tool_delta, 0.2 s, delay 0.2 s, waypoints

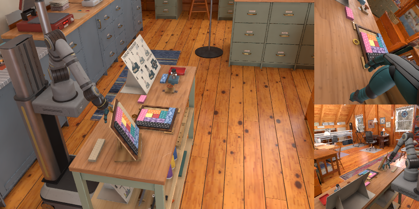R -287 932 1276, -8 99 -6, 90 10 42, 65, tips 13 0 105, 18 78 106, 4 77 106. Base. Camera 1796, -3 55 83, 100 5 0

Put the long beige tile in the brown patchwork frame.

R430413510494504539500t500501500i500500500m499500500
